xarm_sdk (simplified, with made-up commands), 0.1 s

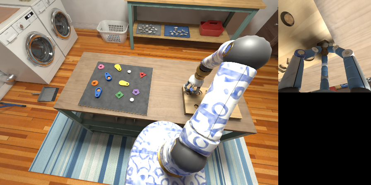R 506 -147 65, 1 0 -100, 85 53 1, 19, tips 0 -18 146, 16 8 146, -15 8 146. Base. Camera 8 159 777, 52 6 -85, 12 -99 0
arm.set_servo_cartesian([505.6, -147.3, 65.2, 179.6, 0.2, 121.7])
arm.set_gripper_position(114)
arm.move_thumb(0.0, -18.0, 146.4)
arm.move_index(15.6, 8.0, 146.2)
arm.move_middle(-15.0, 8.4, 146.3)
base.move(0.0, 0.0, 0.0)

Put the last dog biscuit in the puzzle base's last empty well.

arm.set_servo_cartesian([504.4, -146.7, 54.5, 179.6, 0.2, 121.7])
arm.set_gripper_position(27)
arm.move_thumb(0.0, -11.4, 143.7)
arm.move_index(7.0, 3.3, 142.3)
arm.move_middle(-7.5, 3.8, 142.4)
